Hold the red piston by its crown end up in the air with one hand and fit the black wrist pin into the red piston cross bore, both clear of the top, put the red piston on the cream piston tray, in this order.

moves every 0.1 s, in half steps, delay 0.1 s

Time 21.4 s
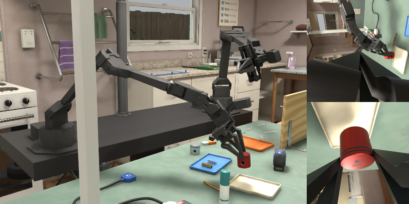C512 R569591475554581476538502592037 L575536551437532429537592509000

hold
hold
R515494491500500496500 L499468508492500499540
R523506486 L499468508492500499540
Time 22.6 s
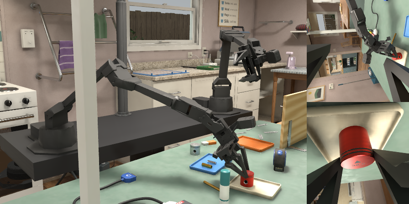C512 R572603472553581477539501592037 L575537551437533429537592510066

hold
hold
R500510500502500500523
hold
hold
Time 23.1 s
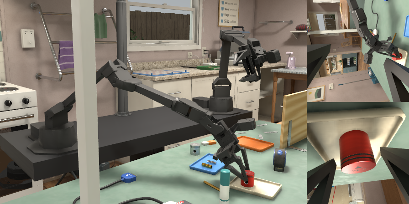C512 R572606473553582478539500592060 L575537551437533429537592510066

R502482496
R502462494496500496500
R500436494496500494500
R502406494495500490500
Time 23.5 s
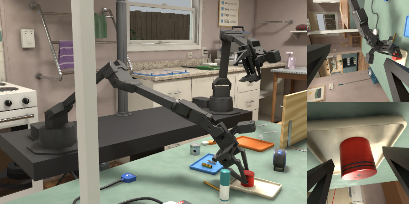C512 R571607473552583478538500592060 L575537551437533429537592510066

R504374494493502485500
R502352494 L500466506
R494350500493500485500
R485354509
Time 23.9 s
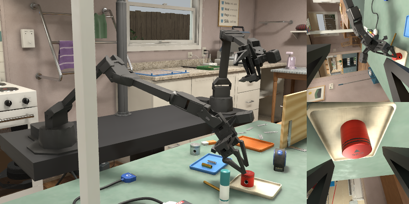C512 R570595473554581477539500592060 L575537551437533429537592510066

R479356514
R477360516
R477368516
R479380514
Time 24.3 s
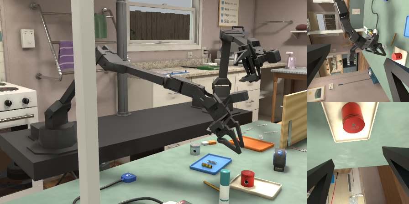C512 R566581475555580477539501592060 L575537551437533429537592510066

R481392511
R487412507
R494430504
hold
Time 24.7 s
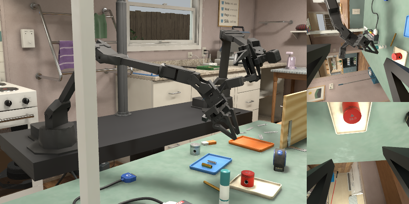C512 R563574476555580477539501592060 L575536551437533429537592510066

hold
hold
hold
hold
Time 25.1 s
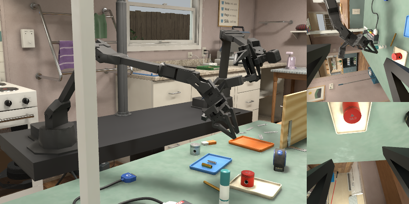C512 R563574476555581477539501592060 L575536551437533429537592510066

hold
hold
hold
hold
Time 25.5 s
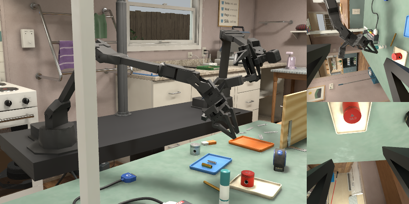C512 R563574476555581477539501592060 L575536551437533429537592510066

done
